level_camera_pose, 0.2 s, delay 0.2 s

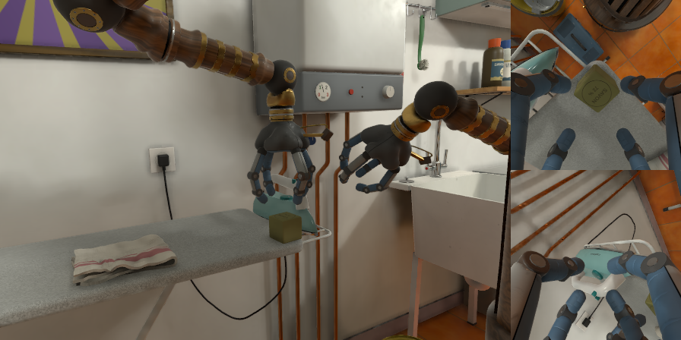R 264 159 871, -42 66 62, -78 9 -62, 50, tips 0 -35 179, 35 0 179, 0 35 179, -35 0 178. L 64 183 789, 0 100 -1, 48 -1 -88, 95, tips 0 57 179, 57 0 179, 0 -58 179, -57 0 179. Camera 1181, -1 15 99, 100 4 0
R566540468458566562422509438050t500500500i500500500m500500500r500500500 L516546447500600499548499412095t500500500i500500500m500500500r500500500

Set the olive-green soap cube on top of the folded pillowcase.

Rt500500499i499500500m500499500 L516557447500600499555499416095
